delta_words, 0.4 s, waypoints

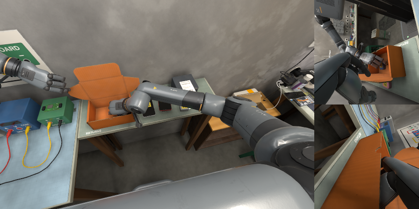R -193 598 376, -10 86 49, -99 -7 -8, 37, tips 17 10 124, 27 84 125, 6 44 74, -13 41 67. L -391 417 388, 33 78 53, -84 0 54, 21, tips 17 -20 123, 26 -72 125, 6 -44 75, -13 -40 67. Base. Head -12 55. Camera 620, 0 82 57, 100 0 0

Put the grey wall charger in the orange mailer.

R right 1 up 67 away 1 tipaway 0 open 2t500497500i500502500m500500500r500500500 L right 0 close 1t500499500i500500500m500500499r500500499 B500500500 E500500
